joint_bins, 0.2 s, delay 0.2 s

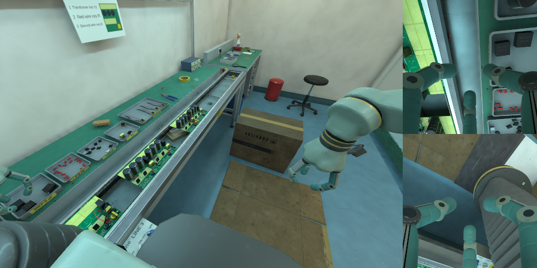R joints 124 31 -129 112 -88 74 48, 417 -162 278, 1 0 -100, -100 6 -1, 41, tips 0 -29 147, 25 14 147, -25 14 147. L joints 105 129 -94 107 -142 126 44, 50 650 207, 0 0 -100, -36 93 0, 40, tips 0 28 146, 24 -14 147, -24 -14 147. Torso joints 356. Base. Head 22 42. Camera 57 33 674, 71 28 -65, 38 -93 1

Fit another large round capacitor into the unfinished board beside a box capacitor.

128 128 128 128 128 128 128 74 128 128 128 128 128 128 128 128 128 128 126 124 93 134 112 107 71 128 128 128 128 128 128 128 128 128 128 128 128 128 128 128
